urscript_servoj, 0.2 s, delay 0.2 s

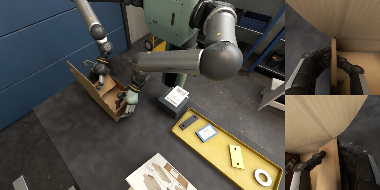R joints 102 42 -119 124 -36 -47 -108, 592 -105 66, 74 22 -63, 1 -95 -33, 38, tips 0 -27 143, 23 27 145, 0 29 146, -23 35 146. L joints 101 29 -117 119 -61 -48 -97, 591 110 40, 72 -2 -69, -3 -100 0, 6, tips 0 12 144, 23 -11 146, 0 -11 146, -23 -11 146. Torso joints 713. Base. Camera 707 421 632, -38 -42 -82, -69 72 -5
servoj([1.7750, 0.7312, -2.0777, 2.1677, -0.6282, -0.8217, -1.8786]) # right
rq_move(177) # right
set_thumb([0.000, -0.027, 0.143]) # right
set_index([0.023, 0.027, 0.145]) # right
set_middle([0.000, 0.029, 0.146]) # right
set_ring([-0.023, 0.035, 0.146]) # right
servoj([1.7589, 0.4985, -2.0499, 2.0736, -1.0709, -0.8441, -1.6850]) # left
rq_move(243) # left
set_thumb([0.000, 0.012, 0.144]) # left
set_index([0.023, -0.011, 0.146]) # left
set_middle([0.000, -0.011, 0.146]) # left
set_ring([-0.023, -0.011, 0.146]) # left
set_torso([0.713])
set_base([0.000, 0.000, 0.0000])

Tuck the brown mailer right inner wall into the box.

servoj([1.7777, 0.6012, -2.0678, 2.1209, -0.8484, -0.8520, -1.7461]) # right
rq_move(209) # right
set_thumb([0.000, -0.020, 0.142]) # right
set_index([0.023, 0.021, 0.145]) # right
set_middle([0.000, 0.022, 0.145]) # right
set_ring([-0.023, 0.025, 0.145]) # right
servoj([1.7307, 0.4795, -2.0775, 2.0681, -1.0556, -0.9277, -1.6724]) # left
rq_move(255) # left
set_thumb([0.000, 0.007, 0.141]) # left
set_index([0.023, -0.009, 0.145]) # left
set_middle([0.000, -0.009, 0.145]) # left
set_ring([-0.023, -0.008, 0.145]) # left
set_torso([0.711])
set_base([0.000, 0.000, 0.0001])
